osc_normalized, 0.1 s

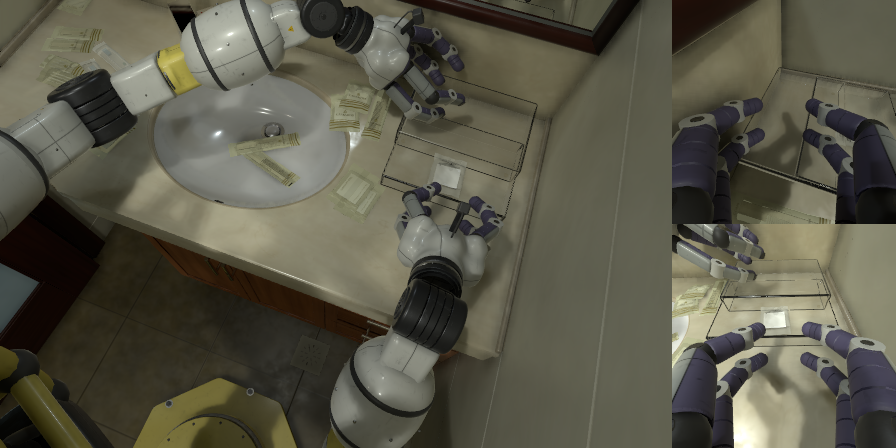R 830 -73 865, 78 30 -54, 36 -93 0, 59, tips 29 -42 234, 29 42 234, -29 42 234, -29 -42 234. L 1051 114 900, 52 -67 -54, -79 -61 0, 70, tips 29 48 235, 29 -48 235, -29 -48 235, -29 48 234. Camera 363 -166 1682, 31 27 -91, 68 -73 2

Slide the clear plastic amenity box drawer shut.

[0.042, 0.014, 0.000, 0.000, 0.000, 0.000, 0.41, 0.000, 0.000, 0.000, 0.000, 0.000, 0.000, 0.000, 0.000, 0.000, 0.000, 0.000, 0.000, -0.004, -0.003, -0.007, 0.000, 0.000, 0.000, 0.30, 0.000, 0.000, 0.000, 0.000, 0.000, 0.000, 0.000, 0.000, 0.000, 0.000, 0.000, 0.000]
